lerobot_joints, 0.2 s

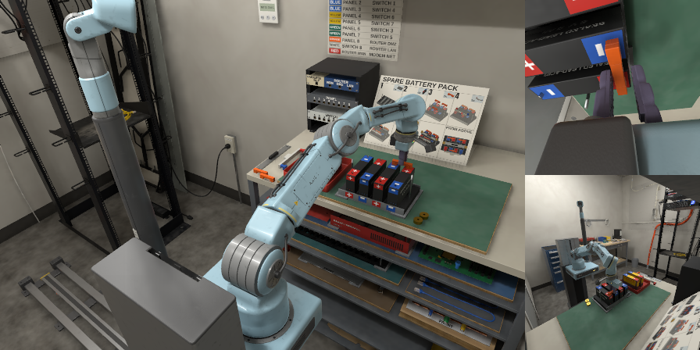R joints -3 67 -38 38 5 98 -139, 761 -89 135, 0 0 -100, 100 0 0, 21. Torso joints 581. Base. Camera -372 -425 836, 64 55 -54, 60 -79 -9
{"j1.pos": -3.1, "j2.pos": 67.0, "j3.pos": -37.6, "j4.pos": 38.4, "j5.pos": 5.1, "j6.pos": 97.8, "j7.pos": -139.1, "grip.pos": 29, "t1.pos": 581.3, "forward.pos": 0.0, "left.pos": 0.0, "turn_left.pos": 0.0}

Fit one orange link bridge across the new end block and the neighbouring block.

{"j1.pos": -3.1, "j2.pos": 65.6, "j3.pos": -37.6, "j4.pos": 37.2, "j5.pos": 3.2, "j6.pos": 100.7, "j7.pos": -139.7, "grip.pos": 29, "t1.pos": 581.3, "forward.pos": 0.0, "left.pos": 0.0, "turn_left.pos": 0.0}
